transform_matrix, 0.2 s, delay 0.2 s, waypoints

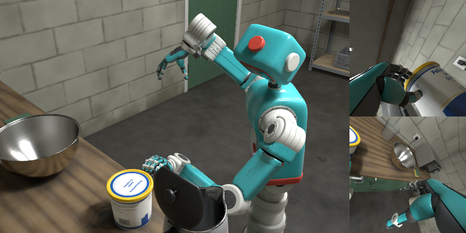R 338 -23 1180, 1 0 -100, 100 -4 1, 63, tips 10 -8 81, 14 69 82, 3 70 83, -8 70 80, -19 69 68. L 412 187 989, 53 85 -10, -5 -8 -99, 31, tips 10 -10 82, 14 -51 83, 3 -51 82, -8 -52 80, -19 -53 72. Camera 330 919 1585, 0 -87 -49, -100 0 -1
right matrix: 0.045 0.999 0.007 0.338 0.999 -0.045 -0.001 -0.023 -0.001 0.007 -1.000 1.180; gripper: 0.063; thumb: 0.010 -0.008 0.081; index: 0.014 0.069 0.082; middle: 0.003 0.070 0.083; ring: -0.008 0.070 0.080; little: -0.019 0.069 0.068
left matrix: 0.849 -0.054 0.525 0.412 -0.528 -0.085 0.845 0.187 -0.001 -0.995 -0.101 0.989; gripper: 0.031; thumb: 0.010 -0.010 0.082; index: 0.014 -0.051 0.083; middle: 0.003 -0.051 0.082; ring: -0.008 -0.052 0.080; little: -0.019 -0.053 0.072

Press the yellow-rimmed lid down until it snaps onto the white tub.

right matrix: 0.040 0.999 0.010 0.337 0.999 -0.040 -0.002 -0.023 -0.002 0.010 -1.000 1.181
left matrix: 0.675 -0.331 0.659 0.407 -0.738 -0.301 0.604 0.183 -0.002 -0.894 -0.448 1.028; index: 0.014 -0.050 0.083; little: -0.018 -0.053 0.072
